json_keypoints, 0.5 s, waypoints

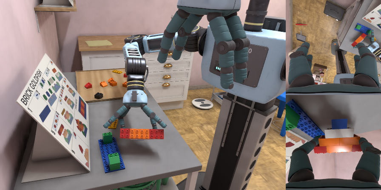R 491 -91 92, 34 50 -80, -78 63 6, 92, tips 19 -40 132, 19 69 129, -19 95 113, -19 -95 113. L 559 164 406, 0 0 -100, 0 -100 0, 112, tips 19 66 131, 19 -66 131, -19 -66 131, -19 66 131. Base. Camera 837 367 511, -56 -69 -45, -79 61 4
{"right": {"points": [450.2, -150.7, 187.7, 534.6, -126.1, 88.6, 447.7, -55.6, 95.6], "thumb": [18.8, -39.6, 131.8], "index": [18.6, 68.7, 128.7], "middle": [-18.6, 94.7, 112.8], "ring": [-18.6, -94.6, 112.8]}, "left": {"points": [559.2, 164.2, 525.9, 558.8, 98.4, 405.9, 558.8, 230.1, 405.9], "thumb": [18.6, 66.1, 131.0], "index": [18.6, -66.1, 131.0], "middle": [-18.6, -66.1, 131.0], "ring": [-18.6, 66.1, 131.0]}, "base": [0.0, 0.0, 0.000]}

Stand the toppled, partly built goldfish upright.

{"right": {"points": [440.1, -187.2, 139.7, 520.3, -104.5, 80.5, 429.1, -70.5, 84.6], "thumb": [18.8, -34.0, 131.6], "index": [18.6, 59.6, 132.5]}, "left": {"points": [559.1, 164.1, 525.9, 558.9, 98.3, 405.8, 558.9, 230.0, 406.0]}, "base": [0.0, -0.1, 0.000]}
